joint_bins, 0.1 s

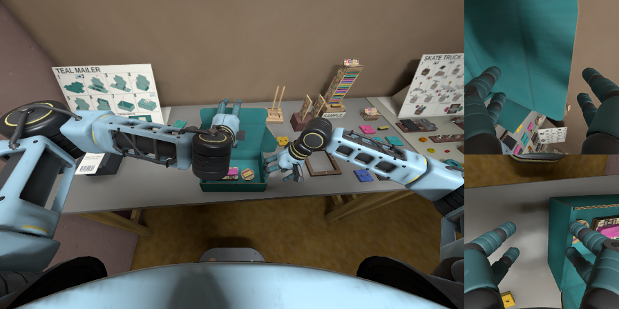R joints 58 59 -72 119 79 -76 -34, 402 -162 898, 0 26 -97, 0 97 26, 61, tips 19 -38 131, 19 39 131, -19 39 131, -19 -38 131. L joints 88 27 -91 132 24 -94 -86, 471 2 1090, 88 -15 -46, 45 -6 89, 96, tips 18 56 131, 19 -56 131, -19 -56 131, -19 56 131. Torso joints 717. Base. Head 0 54. Camera 123 -1 1407, 58 0 -81, 0 -100 0

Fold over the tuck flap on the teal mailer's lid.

128 128 128 128 128 128 128 137 128 128 128 128 128 128 128 128 128 128 128 128 123 127 119 128 107 127 134 219 128 128 128 128 128 128 128 128 128 128 128 128 128 128 128 128 128 128
